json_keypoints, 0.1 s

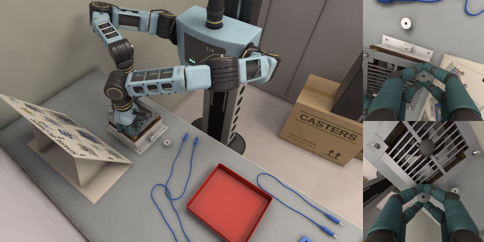R 394 -150 111, 0 0 -100, 76 -65 0, 0, tips 19 -5 131, 19 6 131, -19 5 131, -19 -6 131. L 516 -28 110, 0 0 -100, 95 30 0, 0, tips 19 6 131, 19 -5 131, -19 -6 131, -19 5 131. Base. Camera 789 454 806, -47 -41 -78, -63 78 -3
{"right": {"points": [394.3, -150.4, 230.8, 386.5, -143.5, 110.8, 401.7, -156.6, 110.7], "thumb": [18.9, -4.9, 130.5], "index": [18.6, 6.5, 131.2], "middle": [-18.6, 5.2, 130.5], "ring": [-18.6, -6.2, 130.9]}, "left": {"points": [516.2, -28.3, 230.2, 525.8, -24.9, 110.2, 506.7, -30.9, 110.2], "thumb": [19.0, 6.1, 130.8], "index": [18.6, -5.1, 130.5], "middle": [-18.6, -6.4, 131.2], "ring": [-18.6, 4.9, 130.8]}, "base": [0.0, 0.0, 0.000]}

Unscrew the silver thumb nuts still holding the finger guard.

{"right": {"points": [394.7, -150.4, 231.0, 383.9, -149.8, 111.0, 404.5, -150.6, 111.0], "thumb": [18.7, 1.9, 127.1], "index": [18.6, -7.2, 124.4], "middle": [-18.6, -6.6, 124.6], "ring": [-18.6, 6.9, 124.2]}, "left": {"points": [516.3, -28.0, 230.6, 522.5, -19.8, 110.7, 511.2, -36.5, 110.6], "thumb": [18.8, -2.1, 127.2], "index": [18.6, 6.1, 124.8], "middle": [-18.6, 7.4, 124.2], "ring": [-18.6, -7.3, 124.5]}, "base": [0.1, 0.0, 0.000]}
